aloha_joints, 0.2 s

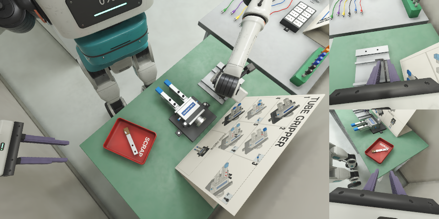R joints 54 96 -53 116 -61 64 -49, 397 -326 141, 25 52 -82, 90 -44 0, 40. L joints 94 35 -114 91 -99 101 160, 457 336 26, -14 55 -82, 97 25 0, 24. Torso joints 354. Base. Camera 605 -102 703, -28 20 -94, 51 86 3
[1.644, 0.618, -1.998, 1.580, -1.727, 1.758, 2.787, 0.19, 0.935, 1.672, -0.928, 2.030, -1.069, 1.113, -0.850, 0.31, 0.354, 0.000, 0.000, 0.000]

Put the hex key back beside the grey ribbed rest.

[1.673, 0.619, -1.982, 1.594, -1.706, 1.790, 2.786, 0.19, 0.935, 1.673, -0.929, 2.030, -1.068, 1.112, -0.851, 0.31, 0.354, 0.000, 0.000, 0.000]
